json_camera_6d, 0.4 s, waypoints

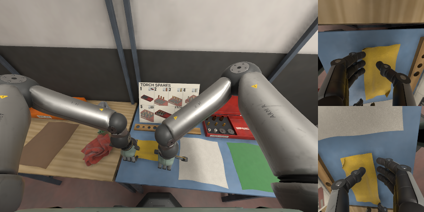R 36 290 585, 0 58 81, -19 80 -57, 26, tips 0 -22 145, 23 21 146, 0 22 147, -23 22 146. L -144 265 612, 4 59 81, 18 -80 57, 24, tips 0 21 144, 23 -21 146, 0 -21 146, -23 -21 146. Base. Head 0 45. Camera 671, 0 -70 -71
{"right": {"position": [0.036, 0.290, 0.585], "rotation": [0.983, 0.149, -0.112, -0.186, 0.799, -0.571], "gripper": 0.026, "thumb": [0.000, -0.022, 0.145], "index": [0.023, 0.021, 0.146], "middle": [0.000, 0.022, 0.147], "ring": [-0.023, 0.022, 0.146]}, "left": {"position": [-0.144, 0.265, 0.612], "rotation": [-0.982, -0.128, 0.138, 0.184, -0.799, 0.572], "gripper": 0.024, "thumb": [0.000, 0.021, 0.144], "index": [0.023, -0.021, 0.146], "middle": [0.000, -0.021, 0.146], "ring": [-0.023, -0.021, 0.146]}, "base": [0.000, 0.000, 0.000], "head": [0.000, 0.785]}

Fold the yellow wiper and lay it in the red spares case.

{"right": {"position": [0.026, 0.283, 0.571], "rotation": [0.922, 0.311, -0.229, -0.386, 0.710, -0.589], "gripper": 0.027, "thumb": [0.000, -0.023, 0.145], "index": [0.023, 0.021, 0.146], "middle": [0.000, 0.022, 0.147], "ring": [-0.023, 0.021, 0.146]}, "left": {"position": [-0.132, 0.237, 0.620], "rotation": [-0.923, -0.241, 0.300, 0.379, -0.714, 0.589], "gripper": 0.026, "thumb": [0.000, 0.023, 0.145], "index": [0.023, -0.022, 0.147], "middle": [0.000, -0.021, 0.147], "ring": [-0.023, -0.021, 0.147]}, "base": [0.000, 0.000, 0.000], "head": [0.000, 0.785]}
